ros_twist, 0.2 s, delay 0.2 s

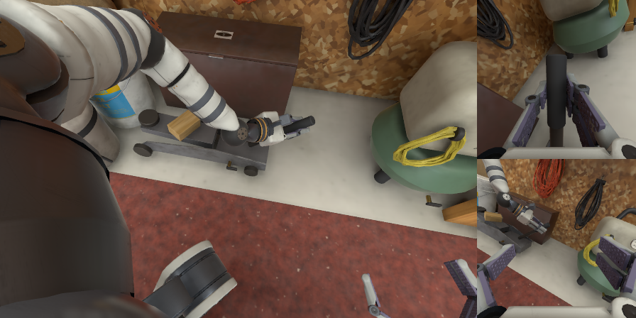R 454 -84 355, 45 89 -7, 85 -40 34, 120. L 585 295 228, 90 -12 -41, -29 -87 -39, 26. Camera 210 54 768, 26 40 -88, 83 -55 0

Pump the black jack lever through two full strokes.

right_twist: {linear: {x: 0.000, y: 0.000, z: 0.000}, angular: {x: 0.00, y: 0.00, z: 0.00}}
right_gripper: {position: 0.120}
left_twist: {linear: {x: -0.038, y: 0.035, z: 0.040}, angular: {x: -0.28, y: -0.23, z: -0.01}}
left_gripper: {position: 0.000}
